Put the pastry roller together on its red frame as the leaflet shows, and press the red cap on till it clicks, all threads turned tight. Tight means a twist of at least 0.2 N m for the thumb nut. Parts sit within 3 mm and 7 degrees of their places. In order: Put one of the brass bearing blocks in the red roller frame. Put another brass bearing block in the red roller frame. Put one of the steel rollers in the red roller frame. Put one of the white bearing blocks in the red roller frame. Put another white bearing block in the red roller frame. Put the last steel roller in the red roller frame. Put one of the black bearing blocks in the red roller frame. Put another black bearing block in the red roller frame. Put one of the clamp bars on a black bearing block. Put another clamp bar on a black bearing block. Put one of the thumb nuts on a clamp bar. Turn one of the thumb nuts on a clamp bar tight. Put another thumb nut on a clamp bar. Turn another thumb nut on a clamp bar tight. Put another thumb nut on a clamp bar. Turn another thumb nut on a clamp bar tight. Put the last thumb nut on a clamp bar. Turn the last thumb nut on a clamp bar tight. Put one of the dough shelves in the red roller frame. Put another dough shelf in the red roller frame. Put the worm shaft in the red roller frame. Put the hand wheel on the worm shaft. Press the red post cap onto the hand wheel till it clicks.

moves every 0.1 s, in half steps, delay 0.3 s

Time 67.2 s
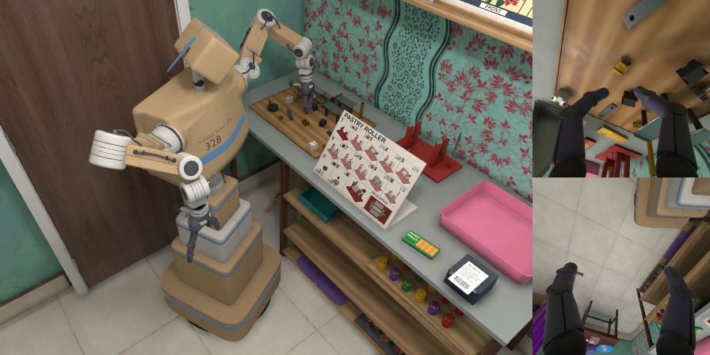C543 R446777472500600500549500587126t500426646i500574647e396681472 L544811697509598485543510590037t500527646i500474646e491711716

L482512495509534505500
L488518498505518503500
L492518498
L496512500
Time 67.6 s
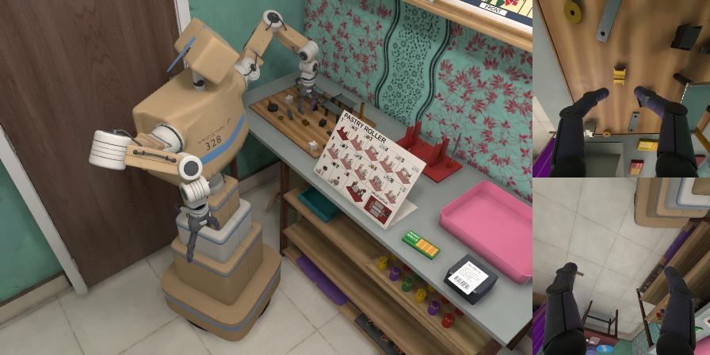C543 R446777472500600500549500587126t500426646i500574647e396681472 L542811696501600498581500559037t500527646i500474646e498711714

L498508499500500500500
L498506499
hold
hold
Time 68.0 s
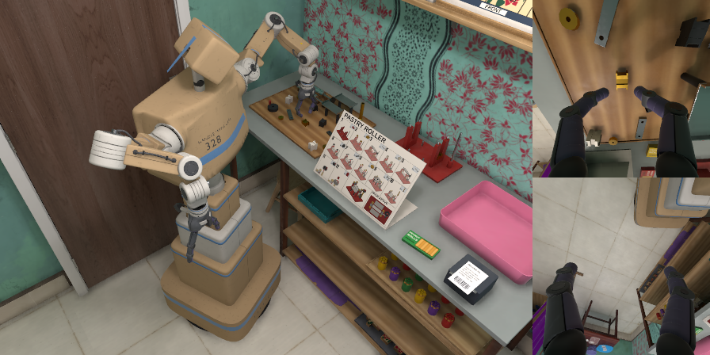C543 R446777472500600500549500587126t500426646i500574647e396681472 L541816696500600500584500555037t500527646i500474646e500713713

hold
L498514499500502500500t500497500i500503500
L500530500501504498500t500492498i500510498
L500538500501504498500t500496499i500504499
L497536501t500502500i500497501
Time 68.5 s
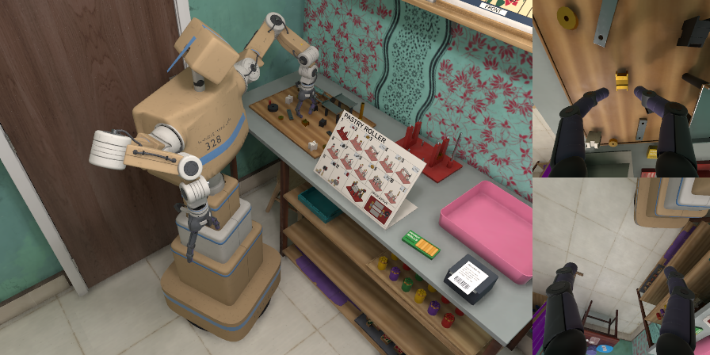C543 R446777472500600500549500587126t500426646i500574647e396681472 L541817696500600500584500555037t500527646i500474646e501714713

L496528500
L497520501i500496501
L498512499
L496506498
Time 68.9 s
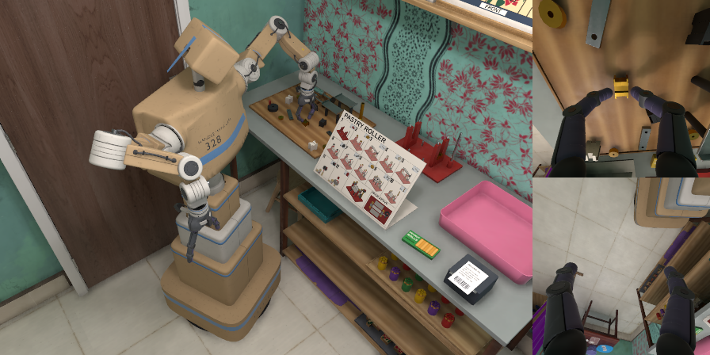C543 R446777472500600500549500587126t500426646i500574647e396681472 L541825696500600500585500553030t500524645i500477646e504718713

hold
L498498499
hold
hold
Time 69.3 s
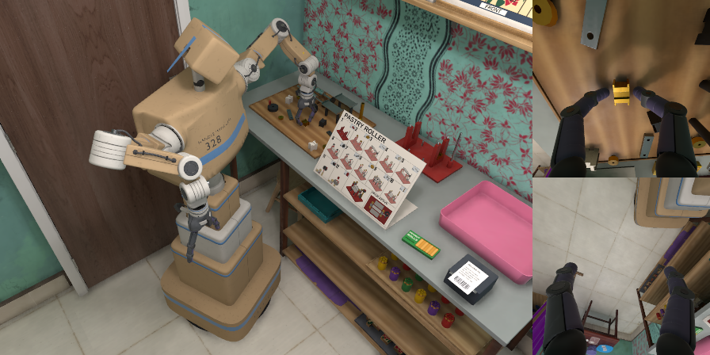C543 R446777472500600500549500587126t500426646i500574647e396681472 L541828696500600500585500553035t500526646i500475646e505720713

Lt500495500i500506500
Lt500489500i500512500
Lt500489500
Lt500492498i500512496
Lt500482491i500528485
L498498499t500471482i500543471
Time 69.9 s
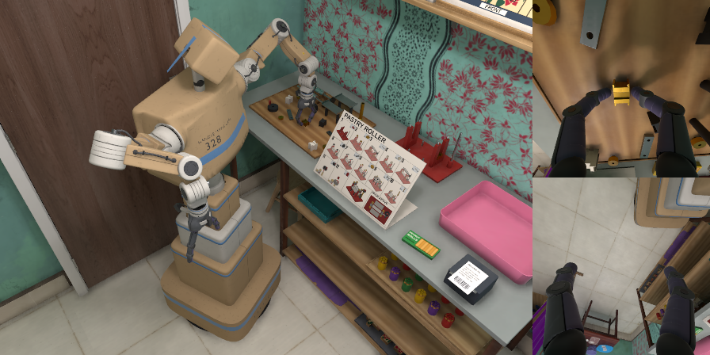C543 R446777472500600500549500587126t500426646i500574647e396681472 L541828696500600500585500553025t500521646i500480647e505720713

Lt500468481i500544469
Lt500467481i500545469
L498492499t500468482
L497476501
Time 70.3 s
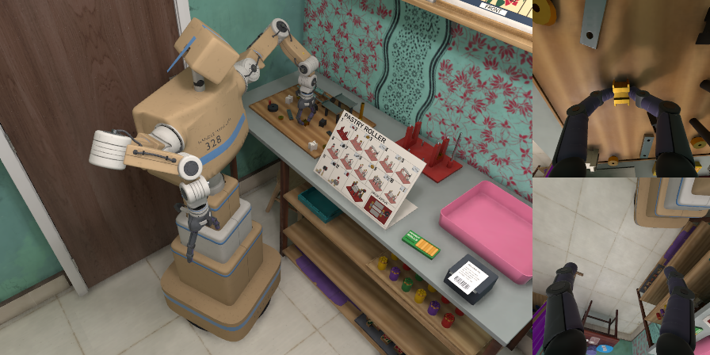C543 R446777472500600500549500587126t500426646i500574647e396681472 L541828696500600500585500553017t500517645i500484646e505720713

L497458501i500546468
L499442502500498500500
L501432507500492500500
L499428522500476500500
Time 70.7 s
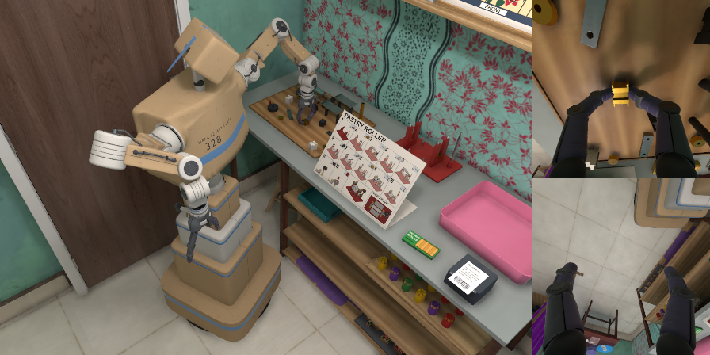C543 R446777472500600500549500587126t500426646i500574647e396681472 L541827696500600500585500553016t500516645i500484646e505719713

L498430538500458500500e469470504
L491442547500450500500e466476505
L485456549499450502500
L487470541499458502500
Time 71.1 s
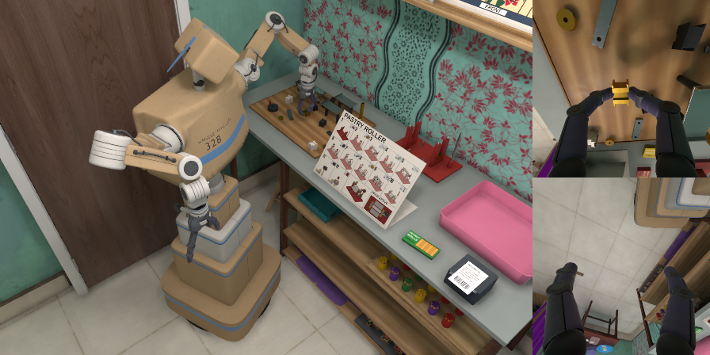C543 R446777472500600500549500587126t500426646i500574647e396681472 L541811700501600500577499563016t500516645i500484646e497710714

L491478529500470500500
L494486515500484500500
hold
hold
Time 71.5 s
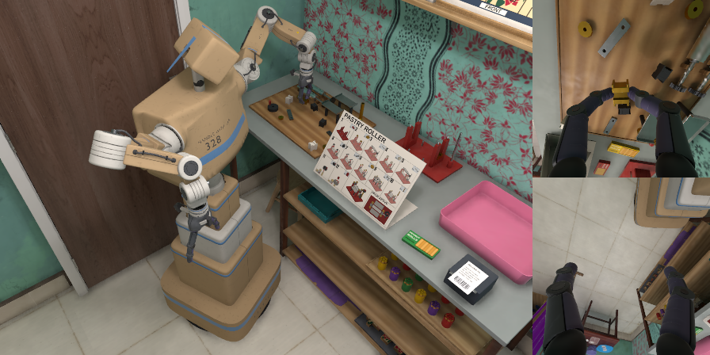C543 R445777472500600500549500587126t500426646i500574647e396681472 L540803709500600500552500585016t500516645i500484646e492706714

hold
B501500500
B506498499
B513495498
B520492496
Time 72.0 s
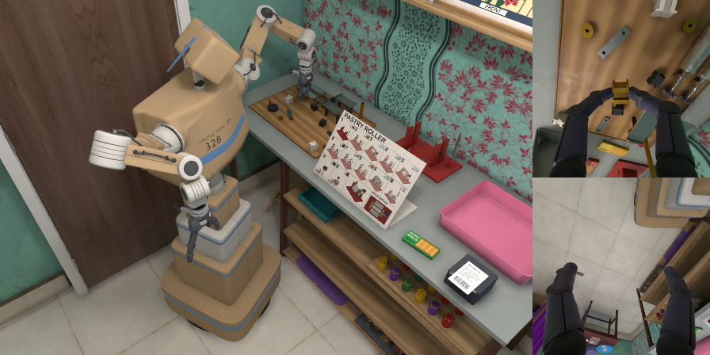C543 R446777472500600500549500587126t500426646i500574647e396681472 L539803710500600500548500588016t500516645i500484646e492706714

B527490495
B533488494
B537486493
B542484492
